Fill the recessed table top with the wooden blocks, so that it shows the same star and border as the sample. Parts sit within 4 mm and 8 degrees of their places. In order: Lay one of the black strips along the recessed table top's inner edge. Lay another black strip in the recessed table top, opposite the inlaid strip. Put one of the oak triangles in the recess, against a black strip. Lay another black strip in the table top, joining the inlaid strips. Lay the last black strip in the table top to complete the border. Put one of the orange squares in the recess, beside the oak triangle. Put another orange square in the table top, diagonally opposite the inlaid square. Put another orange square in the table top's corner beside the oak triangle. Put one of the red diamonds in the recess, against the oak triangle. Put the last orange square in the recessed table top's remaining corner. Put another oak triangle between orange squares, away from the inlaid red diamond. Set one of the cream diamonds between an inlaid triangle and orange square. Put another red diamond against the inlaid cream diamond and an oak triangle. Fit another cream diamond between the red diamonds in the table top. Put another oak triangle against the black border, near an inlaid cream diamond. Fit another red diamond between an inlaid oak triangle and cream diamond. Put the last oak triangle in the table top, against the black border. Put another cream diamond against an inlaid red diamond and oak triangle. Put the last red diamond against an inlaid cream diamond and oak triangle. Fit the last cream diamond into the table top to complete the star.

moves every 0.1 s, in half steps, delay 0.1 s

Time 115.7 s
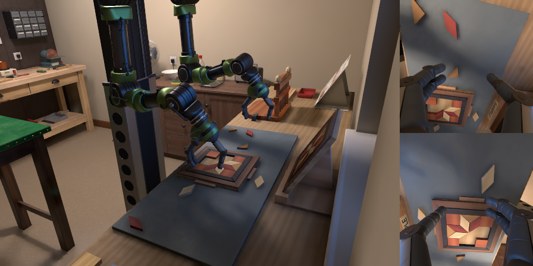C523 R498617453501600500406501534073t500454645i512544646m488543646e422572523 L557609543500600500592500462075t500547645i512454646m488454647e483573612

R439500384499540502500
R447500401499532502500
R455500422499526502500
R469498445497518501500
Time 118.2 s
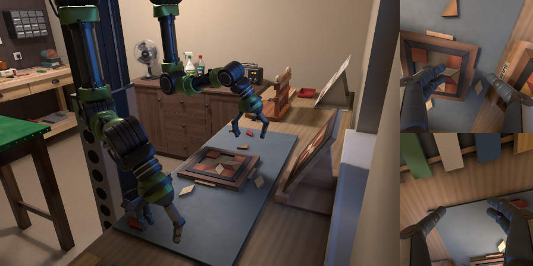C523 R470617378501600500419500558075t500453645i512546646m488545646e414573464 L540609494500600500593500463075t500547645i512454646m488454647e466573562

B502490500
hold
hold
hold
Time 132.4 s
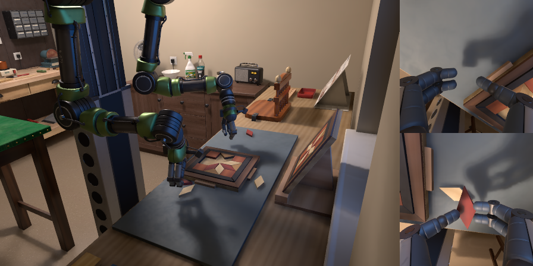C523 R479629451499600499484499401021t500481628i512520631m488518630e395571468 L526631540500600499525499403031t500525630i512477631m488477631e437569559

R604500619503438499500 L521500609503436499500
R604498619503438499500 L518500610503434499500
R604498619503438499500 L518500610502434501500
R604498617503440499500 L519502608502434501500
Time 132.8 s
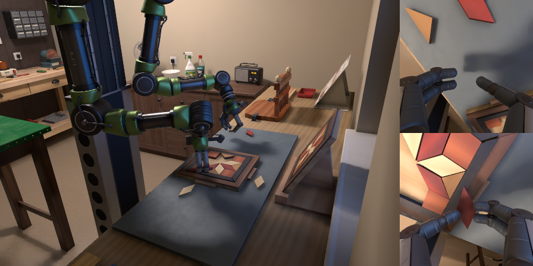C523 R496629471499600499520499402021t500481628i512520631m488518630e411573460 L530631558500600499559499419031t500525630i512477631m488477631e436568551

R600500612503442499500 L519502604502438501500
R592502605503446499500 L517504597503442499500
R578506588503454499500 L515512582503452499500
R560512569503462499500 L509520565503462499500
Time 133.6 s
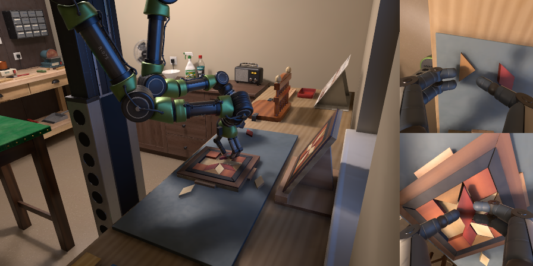C523 R520632496500600500562500422021t500481628i512520631m488518630e446566467 L534635582500600499590500457031t500525630i512477631m488477631e444570547

R501504503 L499504502501498498500
hold
R497500501500498500500
R498498499
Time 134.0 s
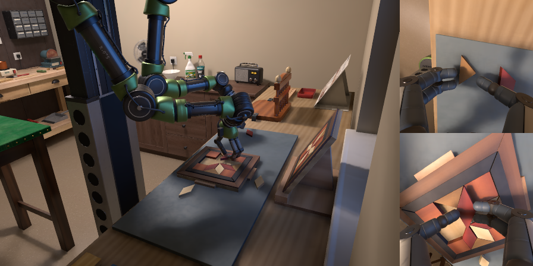C523 R520634497500600500563500423021t500481628i512520631m488518630e447565467 L535637583500600500591500459031t500525630i512477631m488477631e444570547

hold
R498498499
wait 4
L496498498
hold
hold
R494500498500498500500 L498504499500502500500
R493502495500496500500t500506497m500497499 L500510500502504501500
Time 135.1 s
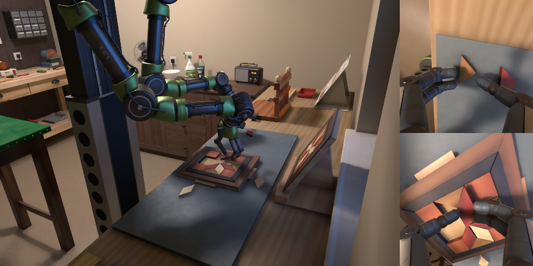C523 R520633497500600500564500423021t500481628i512520631m488518630e448565467 L534636582500600500591500459031t500525630i512477631m488477631e444570547

R493504495 L499510502
R495504496
R496508498500498500500 L497508501500502500500
R498510499 L498512499
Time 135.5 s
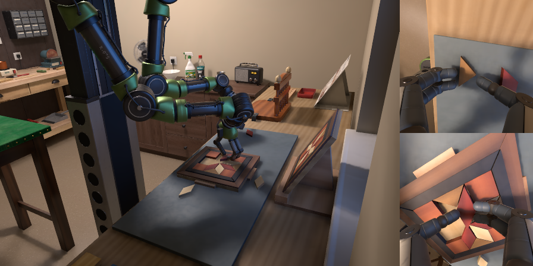C523 R520634497500600500565500424021t500481628i512520631m488519630e448565467 L535638583500600500591500458031t500525630i512477631m488477631e445570547

R498510499 L498514499500502500500
R499508502 L500512500
R497506501 L497510501
Rt500504498i500496498 L497506501t500496500i500505500m500505500
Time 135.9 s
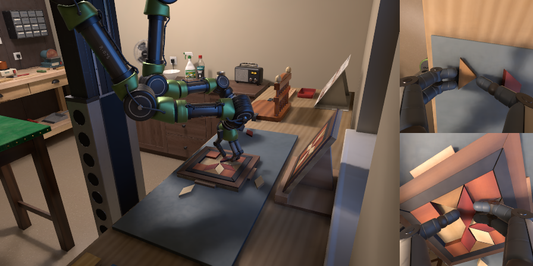C523 R520636497500600500566500425021t500481628i512520631m488519630e448565467 L535640583500600500590500457031t500525630i512477631m488477631e445570547

R498502499t500501499i500499499m500499499 Lt500495500
Rt500499500i500501500m500501500 Lt500495500i500505500m500506500
Rt500498500i500502500m500503500 Lt500500499i500501499m500501499
Rt500497500i500503500 Lt500498498i500502498m500502498
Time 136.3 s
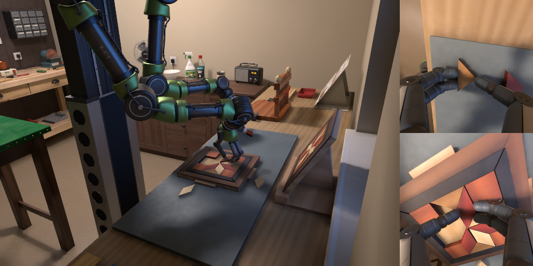C523 R520637497500600500566500425022t500481628i512520631m488519630e448565467 L535641583500600500590500457025t500522630i512480631m488480631e446570547

Lt500497498i500503498m500502498
Lm500502499
L498498499
R496498498 L498496499
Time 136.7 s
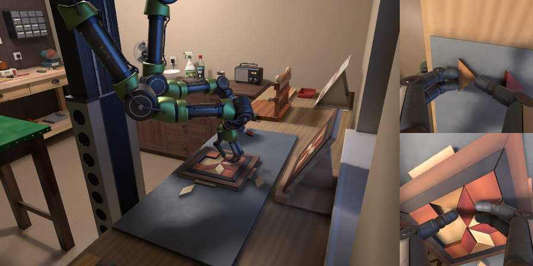C523 R520637497500600500566500425027t500478628i512522631m488521630e448565467 L535641583500600500590500457022t500520628i512481630m488481630e446570547

R496496498 L498496499t500498499m500502499
R498492499m500501500 L498492499t500497499i500503499m500503499
R498480499t500500501 L498480499t500496499
R496470498501500498500t500499501 L496468498500502500500i500504499
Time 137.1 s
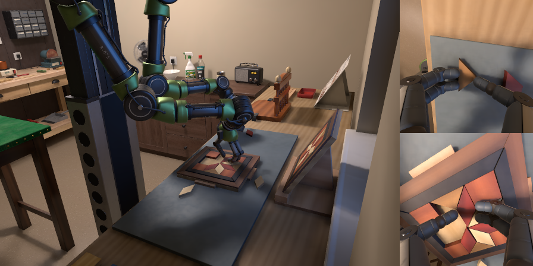C523 R520636497500600500566500425027t500478628i512522631m488522630e448565467 L535641583500600500590500457021t500520628i512481630m488482630e445570547

R493468497503492488500 L495454496500510500500t500495498m500504499
R489472491506482476500t500498501i500501500m500502500 L491444490500520500500t500494497i500505498
R477480482506464466500 L489448480500542500500
R471486472505446459500t500498500 L485460470500564500500
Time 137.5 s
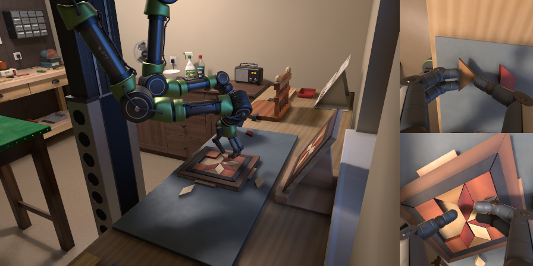C523 R520632497503600501567498426028t500477629i512522631m488522631e444567466 L535636582500600500589500454021t500520629i512481630m488482630e445570547

R465488465499432456500i500501500 L482476460500580500500
R462490462492424453500 L480488456498590499500
R460490461484422456500 L478496454499594497500
R460490461477422462500 L478498456500596496500
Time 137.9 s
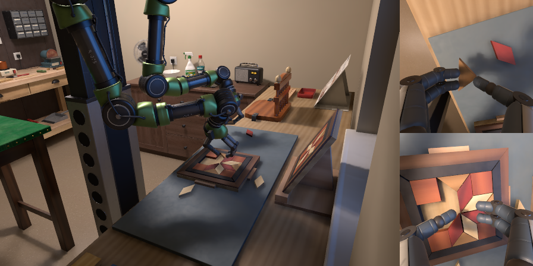C523 R515629492528596508586478455032t500475629i512524631m488524631e430571463 L532629577500600501562501421021t500520629i512481630m488482630e446570548

R462490462471424470500 L478496454503596493500
R462494462466426477500 L478494456505596489500
R464496463464426482500 L476492455508596482500
R464498463460426487500 L474490454510596476500
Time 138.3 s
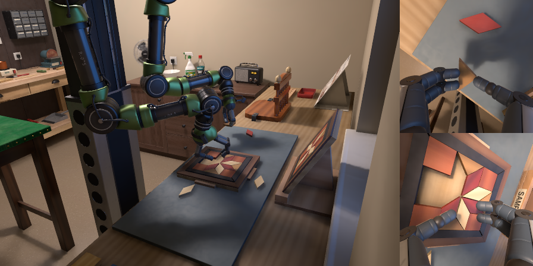C523 R510628485542590511590457500032t500475629i512524631m488524631e418572461 L529629569505600502511501401021t500520629i512481630m488482630e446571550

R464500463459426493500 L474488454513596469500
R464502463458426497500 L477486457514588467500
R464504463459426509500 L480490470510562476500
R467506464461430516500 L490494483506534487500
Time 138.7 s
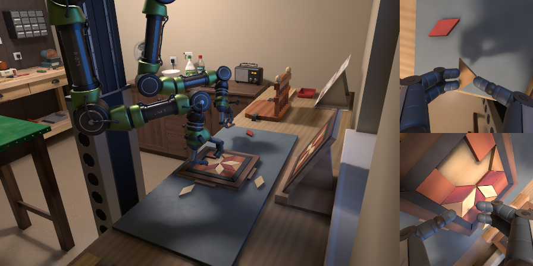C523 R504628479543590509578458546032t500475629i512524631m488524631e410573460 L525627562522597502458511410021t500520629i512481630m488482630e438569550

R478504475471450516500
hold
R495500496493490506500
hold
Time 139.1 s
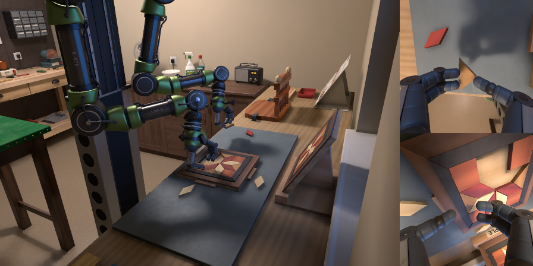C523 R500629474534594506562473574032t500475629i512524631m488524631e409573459 L524626560528596501446516417021t500520629i512481630m488482630e436568550

hold
hold
R496496498497494503500 L507490490501508498500
R494492493493486510500 L518482477503520497500
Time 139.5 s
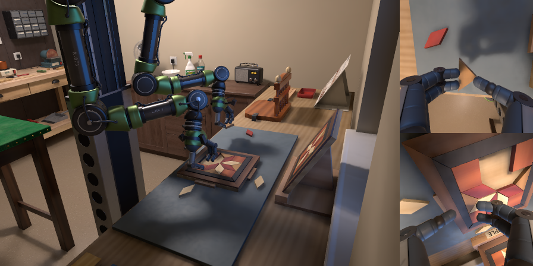C523 R500629474532594505560475576032t500475629i512524631m488524631e410573459 L525626559528596501446516417021t500520629i512481630m488482630e436568550

R488494486489470521500 L528480460509542489500
R485500478484454528500 L529484447512562481500
R479506473482442532500 L526492439517576477500
R476508470484436532500 L521496437520584478500
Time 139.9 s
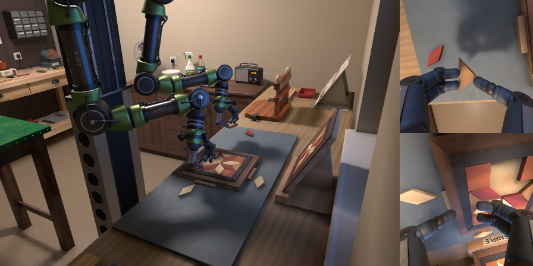C523 R498629471520598503547487587032t500475629i512524631m488524631e412573460 L529624553534594498429524434021t500520629i512481630m488482630e437569554

R472506468486432527500 L513500438523588482500
R471504466491430522500 L509500439527590483500
R469504465493430517500 L506504441527588483500
R471502466495430511500 L503504442529588484500
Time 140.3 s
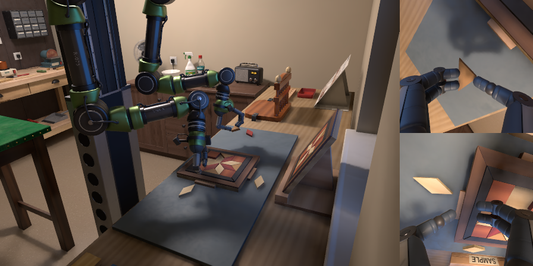C523 R493630466504600501511498599032t500475629i512524631m488524631e411573460 L532624542542590492410540481021t500520629i512481630m488482630e439569560

R470502468496430505500 L500502445530586487500
R470502468497430501500 L498500445532588487500
R469502467498430499500 L496500448532588492500
R470502468499430497500 L493500449533588495500
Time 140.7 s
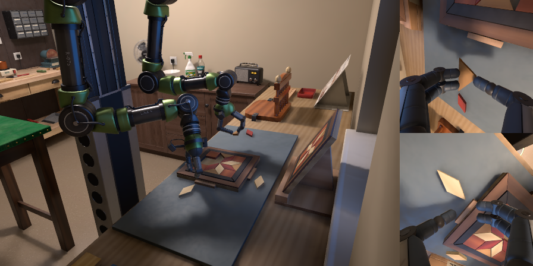C523 R489630461500600500470500596032t500475629i512524631m488524631e401572457 L533624533543589485417545533021t500520629i512481630m488482630e442570565

R471504470501432498500 L491498450533586495500
R473506471501438498500 L489498450533586495500
R475514476498448499500 L487502453535588500500
R482522481498458499500 L486504452534590506500
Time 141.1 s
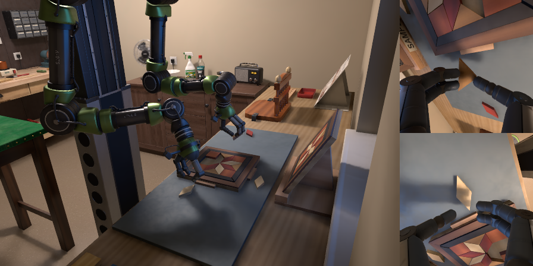C523 R484631455500600501437499578032t500475629i512524631m488524631e389570456 L531624524537591482447537577021t500520629i512481630m488482630e447571568

R488524488499472497500 L485506454536590511500
R491524492501482498500 L482508455537590516500
R495518496501490498500 L480510456535592519500
R497512497 L477510457534592521500
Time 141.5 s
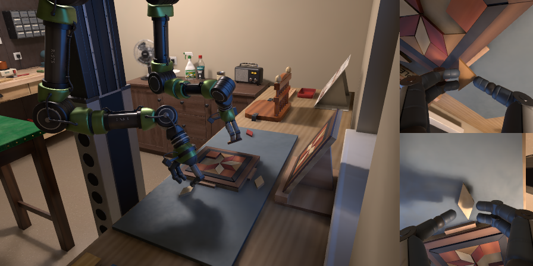C523 R482635453500600500425500567032t500475629i512524631m488524631e384568458 L529626518525596485487519597021t500520629i512481630m488482630e454572567

R498506499500498500500 L474510458530594522500
L472508460526594520500
L468508462520596515500
L466506463515596511500
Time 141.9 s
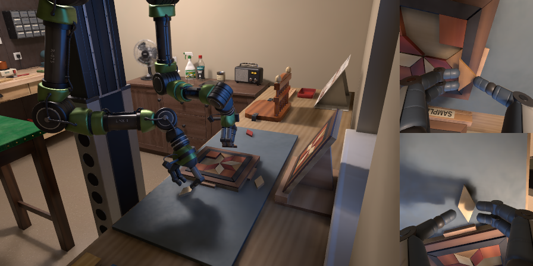C523 R482636453500600500424500565032t500475629i512524631m488524631e383568458 L524628510506600496544501590021t500520629i512481630m488482630e459572563

L462504466508596506500
L460502467505594504500
L456502470502594501500
L454502471500594500500
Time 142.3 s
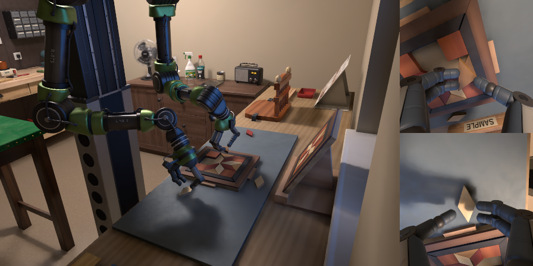C523 R482636453500600500424500565032t500475629i512524631m488524631e383568458 L518629504500600500585499553021t500520629i512481630m488482630e457572567

L451502472500596500500
L447502475498594499500
L444502478497590501500
L442504482497584501500
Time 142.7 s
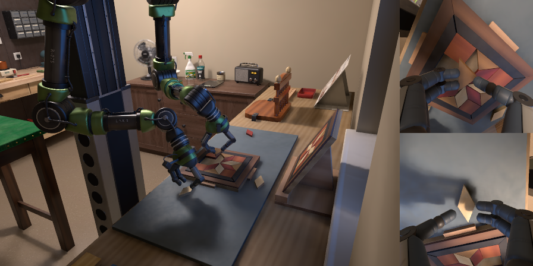C523 R482636453500600500424500565032t500475629i512524631m488524631e383568458 L510629499501600501600499501021t500520629i512481630m488482630e455571575

L446512488497572501500
L453518493498556499500i500504499m500505498
L461520499500538500500
L469520502500524500500
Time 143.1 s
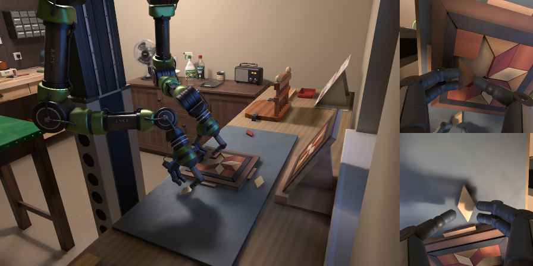C523 R482636453500600500424500565032t500475629i512524631m488524631e383568458 L501631497501600500592499462021t500520629i512481631m488482630e453569583

L477514503499514502500
L485510504
hold
hold
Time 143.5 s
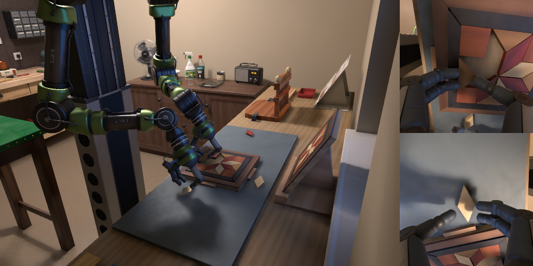C523 R482636453500600500424500565032t500475629i512524631m488524631e383568458 L498633498500600500589500454021t500520629i512481631m488482631e453568586

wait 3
L500498500500502500500
L500500500
hold
hold
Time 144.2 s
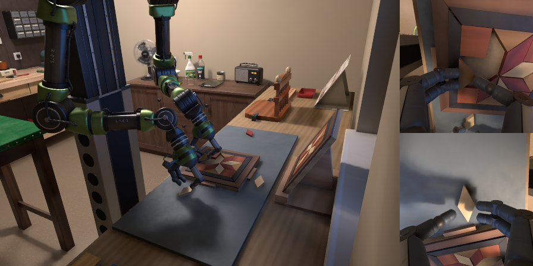C523 R482636453500600500424500565032t500475629i512524631m488524631e383568458 L498634498500600500588500453021t500520629i512481631m488482631e453568586

hold
R498504499 L500500500500502500500
R498512499500498500500 L498502499500504500500
R498518499 L498508499
R498520499 L498512499
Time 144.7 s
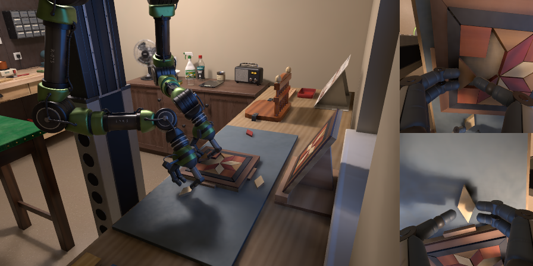C523 R482637453500600500424500565032t500475629i512524631m488524631e383568458 L498634498500600500588500452021t500520629i512481631m488482631e453568586

R500516500 L497512501
R500512500 L497512503
R497510501
R497506501t500504500i500495500m500496500 L497506501t500495498i500503499m500504499
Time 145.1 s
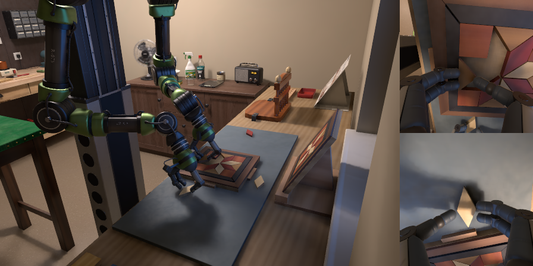C523 R482640453500600500423500564032t500475629i512524631m488524631e384568458 L497636497500600500588500452021t500520629i512481631m488482631e453568586

Rt500505500m500495500 Lt500498499i500501499m500501499
Ri500495500m500495500 Lt500501500i500499500m500499500
R500500500t500505500i500495500m500495500 Lt500502500i500497500m500497500
Rt500500501i500499499m500499500 Lt500502500
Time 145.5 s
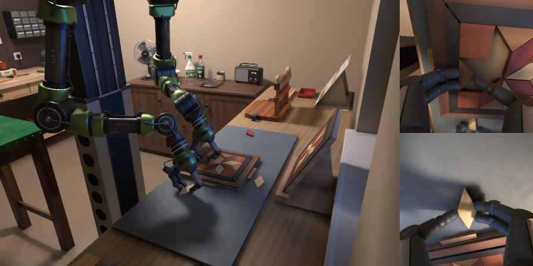C523 R482641453500600500423500564024t500479629i512520631m488520631e384568458 L497637498500600500587500452021t500520629i512481631m488482630e453568586

Rt500502499i500498499m500498499
Rt500503498i500497498m500497498
hold
Rt500504498i500496498m500496498
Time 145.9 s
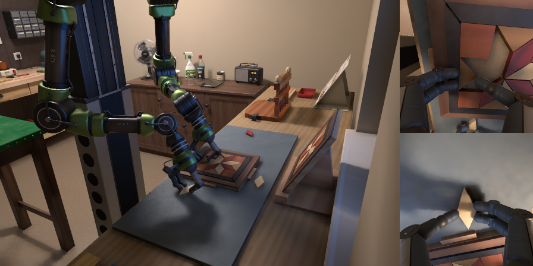C523 R482641453500600500423500564023t500479630i512520631m488520631e384568458 L497637498500600500588500452026t500522629i512479631m488480631e453568586

Rm500497499
R500498500 L499498502m500499500
R500496500 L499496502
R500492500t500504498i500495498m500496498 L500492500i500499500m500499500
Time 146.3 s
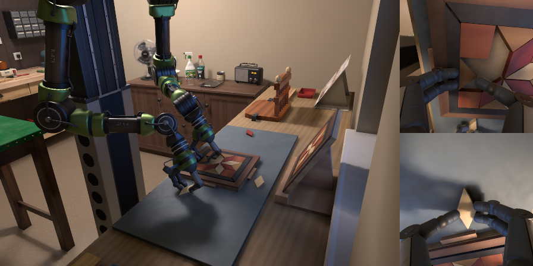C523 R482641453501600500423500564021t500481628i512519631m488519630e384568458 L497637498500600500588500452026t500522629i512479631m488479631e453568586

R497482501 L500482500
R499470502t500506498i500495498m500496498 L501472503
R504454511500496500500 L507470514500496500500t500501501
R514446523500492500500 L520476528501492498500t500503501i500498500m500498500
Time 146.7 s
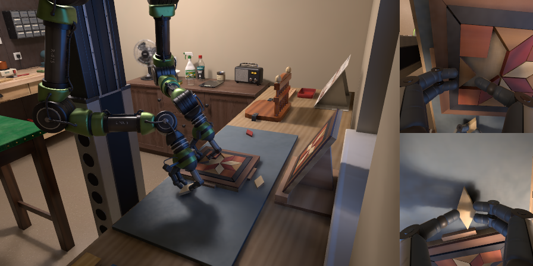C523 R482638453500600500423500564021t500481628i512519631m488519630e383568458 L497634498500600500588500452027t500522629i512478631m488478631e453568587

R528450547500482500500t500506497 L543486558500482500500
R542462570500474500500 L566492585500472500500
R555476589500468500500 L582496609500464500500
R560490598499466502500 L591498622501460498500
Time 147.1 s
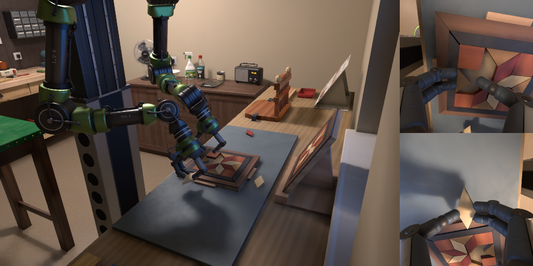C523 R486630459501600500418501558021t500481629i512519631m488519630e386569456 L503631505500600500591500459031t500525630i512476631m488477631e447566588

R565496602500464500500 L595500628501458498500
R565498602500464500500 L597500629501458498500
R565498602502464501500 L599498630501458498500
R565498602502464501500 L599498630501458498500
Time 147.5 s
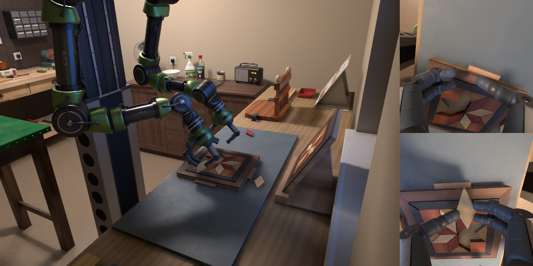C523 R496629476500600499408501540021t500481629i512519631m488519630e398572456 L519631526499600499598501482031t500525630i512476631m488476631e433565580

R562500599503466499500 L596498626501460498500
R555502589501468498500 L570498595503470497500
R539502562501478498500 L539498556503482497500
R518500534
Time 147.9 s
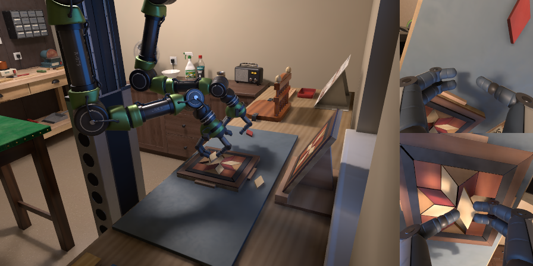C523 R507629492500600499402500521021t500481629i512519631m488519630e411573460 L535631545500600499600500504031t500525630i512476631m488476631e433568565

hold
hold
hold
hold
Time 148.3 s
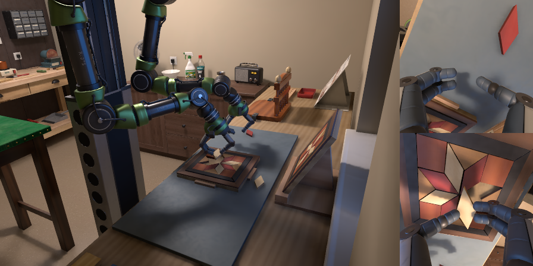C523 R510630496500600499401501516021t500481629i512519631m488519630e414573461 L536631548501600500600499507031t500525630i512476631m488476631e434568563

L500500500
R500498500
R501498503502498501500 L505500509499498502500
R503496508501496503500 L514500519499494502500
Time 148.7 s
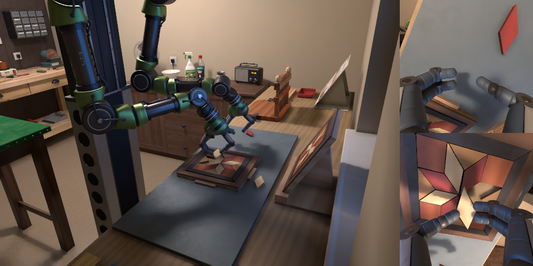C523 R510630496501600500401501516021t500481629i512519631m488519630e414573461 L537631548501600500600499507031t500525630i512476631m488476631e434568564

R507498514499494502500 L530500541499486502500
R511502520500492500500 L546500559500480500500
R513510521500492500500 L558502573500476500500
R511516520500492500500 L559504575500476500500
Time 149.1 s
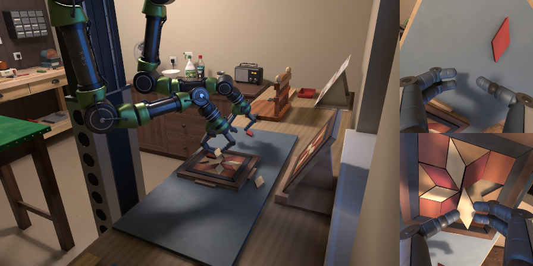C523 R511629498500600500401500513021t500481629i512519631m488519630e416572462 L541631554500600500599500514031t500525630i512476631m488476631e438569560

R507518514 L552512566502478501500
R503518508 L540518554503482499500
R500512504501498498500 L527522538503488499500
R499508502 L516520524501492498500
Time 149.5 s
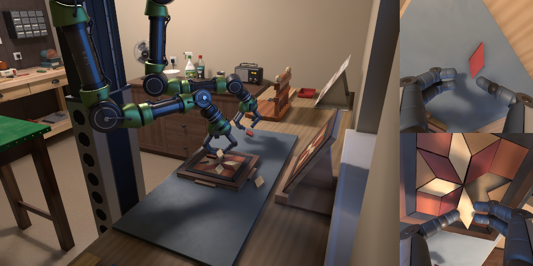C523 R513632501499600500400499510021t500481629i512519631m488519630e418572463 L550633565499600499597501526031t500525630i512476631m488476631e448571557

L508514512
L502510505
hold
Rt500507496i500496499m500496499
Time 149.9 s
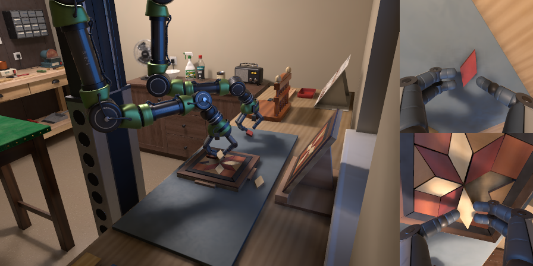C523 R513634501500600500400500509021t500481629i512519631m488519630e418572463 L553636568500600500596500529031t500525630i512476631m488476631e450572557

hold
hold
hold
hold
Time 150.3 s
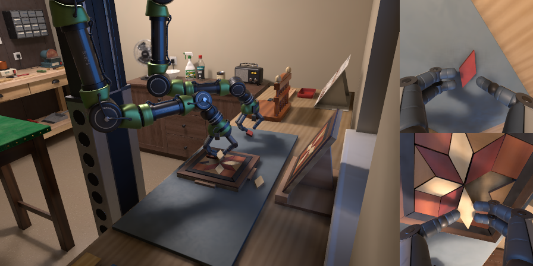C523 R513634501500600500400500509021t500481628i512520631m488519631e418572464 L553636568500600500596500530031t500525630i512476631m488476631e450572557

R496498498 L496498498
hold
hold
L496498500
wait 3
R499500502500498500500 L497498501
L498500504
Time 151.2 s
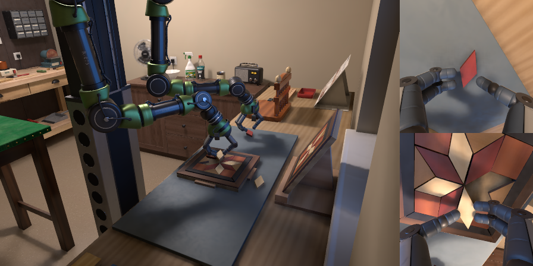C523 R513633501500600500400500509021t500481628i512520631m488519631e418572463 L553636568500600500596500530031t500525630i512476631m488476631e450572557

R498502504 L499504506
R499504502 L499508508502502501500
R497508501 L498514506
R498510499 L498518504
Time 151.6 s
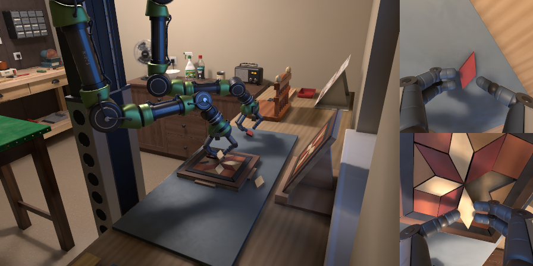C523 R513634501500600500400500508021t500481628i512520631m488519631e419572464 L553637569500600500596500529031t500525630i512476631m488476631e450572557

R498510499 L497518501
R498510499 L498514499
L498510499
R497504501t500504498m500496498 Lt500496500i500504500m500504500
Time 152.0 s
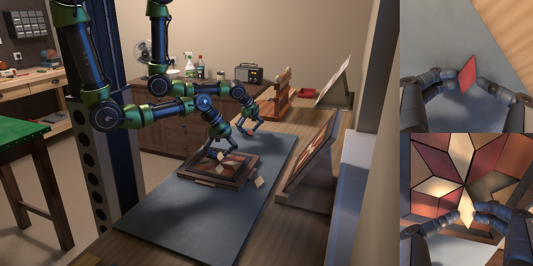C523 R513636501500600500400500508021t500481628i512520631m488519631e419572464 L553640570499600501596500529031t500525630i512476631m488476631e451572557

Rt500501499i500498499m500499499 Lt500495500i500505500m500505500
Rt500499500i500501500m500501500 Lt500495500i500505500m500505500
Rt500498500i500503500m500503500 Lt500495500i500505500m500505500
Rt500497500 Lt500499500i500501500m500501500
